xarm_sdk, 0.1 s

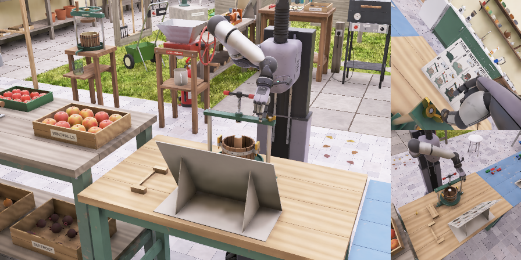R 487 66 272, 1 1 -100, 100 3 1, 20, tips 15 19 104, 13 66 105, 6 36 62, -9 34 55. Base. Camera 2060 545 938, -82 -40 -40, -43 90 -2
arm.set_servo_cartesian([487.4, 66.4, 271.6, 179.5, -0.3, 91.7])
arm.set_gripper_position(211)
arm.move_thumb(14.6, 18.9, 103.6)
arm.move_index(12.8, 66.5, 105.0)
arm.move_middle(5.6, 36.4, 62.0)
arm.move_ring(-8.6, 33.8, 55.2)
base.move(0.0, 0.0, 0.0)

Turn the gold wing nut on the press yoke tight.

arm.set_servo_cartesian([463.9, 77.3, 271.0, 179.6, -0.2, 91.8])
arm.set_gripper_position(261)
arm.move_thumb(10.6, 13.9, 104.6)
arm.move_index(12.5, 66.7, 105.0)
arm.move_middle(5.6, 36.4, 62.1)
arm.move_ring(-8.6, 33.8, 55.3)
